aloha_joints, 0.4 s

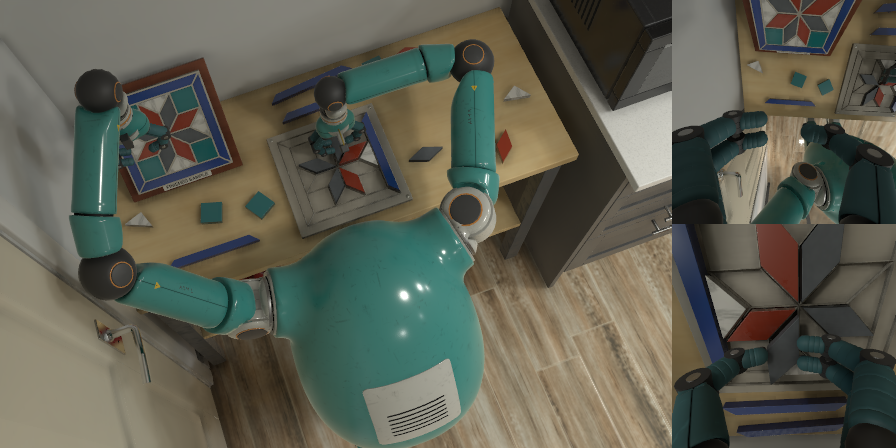R joints 124 57 -79 115 101 -87 -4, 437 -68 42, -1 -1 -100, 0 100 -1, 28, tips 0 -24 130, 12 21 131, -12 21 131. L joints 30 144 27 80 -38 112 -66, 395 330 368, 1 0 -100, 0 -100 0, 32, tips 0 25 129, 12 -24 131, -12 -24 131. Torso joints 327. Base. Camera -371 125 1649, 36 -7 -93, -34 -94 -6
[0.523, 2.518, 0.478, 1.402, -0.659, 1.951, -1.147, 0.26, 0.000, 0.025, 0.129, 0.012, -0.024, 0.131, -0.012, -0.024, 0.131, 2.171, 0.987, -1.375, 2.015, 1.758, -1.514, -0.064, 0.22, 0.000, -0.024, 0.130, 0.012, 0.021, 0.131, -0.012, 0.021, 0.131, 0.327, 0.000, 0.000, 0.000]

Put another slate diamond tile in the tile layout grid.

[0.523, 2.517, 0.478, 1.403, -0.659, 1.951, -1.147, 0.25, 0.000, 0.025, 0.130, 0.012, -0.024, 0.131, -0.012, -0.024, 0.131, 2.164, 0.983, -1.377, 2.018, 1.751, -1.507, -0.061, 0.11, 0.000, -0.021, 0.128, 0.012, 0.018, 0.130, -0.012, 0.018, 0.130, 0.326, 0.000, 0.000, 0.000]
